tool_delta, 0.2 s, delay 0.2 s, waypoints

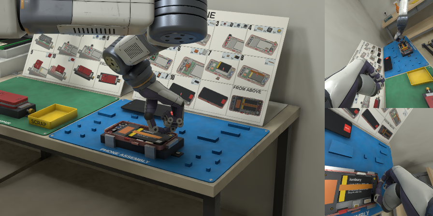R -2 517 1163, -1 98 -22, 91 10 41, 0, tips 17 40 107, 19 52 108, 7 43 74, -10 40 66, -21 39 60. L -342 296 1520, 17 98 -11, -94 20 29, 0, tips 14 -39 123, 22 -48 125, 4 -49 124, -12 -51 122, -28 -53 110. Base. Camera 561, 0 36 93, 100 1 0

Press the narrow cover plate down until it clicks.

R500501500489512459500t500502498i500497498m500500495r500500496l500501496 L500500500t500497499i501498500m500500500r500500500l500500500 B500500500
